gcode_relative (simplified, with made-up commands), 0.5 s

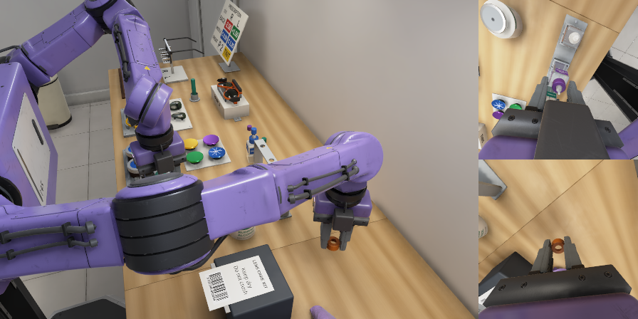R 633 -274 67, 0 -1 -100, 88 -48 1, 25. L 349 -62 115, 0 0 -100, -99 -12 0, 40. Base. Camera 308 -641 626, 27 74 -61, 94 -35 -1

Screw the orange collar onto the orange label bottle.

T1 G91 G1 X-43.4 Y18.6 Z35.3 A0.1 B-0.1 C50.2 S0.4
T2 G91 G1 X0.0 Y-0.4 Z-0.6 A0.5 B0.1 C63.2 S39.9
